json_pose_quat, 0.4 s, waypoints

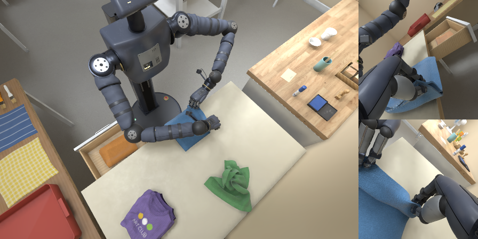R 529 100 879, 4 13 -99, 1 99 13, 1, tips 15 33 124, 21 50 126, 5 49 126, -13 47 121, -28 49 109. L 356 100 878, 4 -36 -93, -9 93 -36, 1, tips 18 -34 126, 23 -50 126, 4 -49 126, -13 -47 122, -27 -49 109. Base. Camera 683 -291 1839, -29 26 -92, 63 77 2
{"right": {"position": [0.529, 0.100, 0.879], "rotation": [0.020, 0.005, 0.998, 0.065], "gripper": 0.001, "thumb": [0.015, 0.033, 0.124], "index": [0.021, 0.050, 0.126], "middle": [0.005, 0.049, 0.126], "ring": [-0.013, 0.047, 0.121], "little": [-0.028, 0.049, 0.109]}, "left": {"position": [0.356, 0.100, 0.878], "rotation": [0.011, -0.047, 0.982, -0.183], "gripper": 0.001, "thumb": [0.018, -0.034, 0.126], "index": [0.023, -0.050, 0.126], "middle": [0.004, -0.049, 0.126], "ring": [-0.013, -0.047, 0.122], "little": [-0.027, -0.049, 0.109]}, "base": [0.000, 0.000, 0.000]}

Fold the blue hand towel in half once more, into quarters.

{"right": {"position": [0.528, 0.061, 0.883], "rotation": [0.017, 0.006, 0.997, 0.080], "gripper": 0.000, "thumb": [0.019, 0.068, 0.107], "index": [0.018, 0.028, 0.114], "middle": [0.005, 0.037, 0.120], "ring": [-0.013, 0.048, 0.122]}, "left": {"position": [0.354, 0.065, 0.882], "rotation": [0.006, -0.047, 0.991, -0.124], "gripper": 0.000, "thumb": [0.017, -0.057, 0.117], "index": [0.020, -0.037, 0.120], "middle": [0.004, -0.043, 0.122]}}
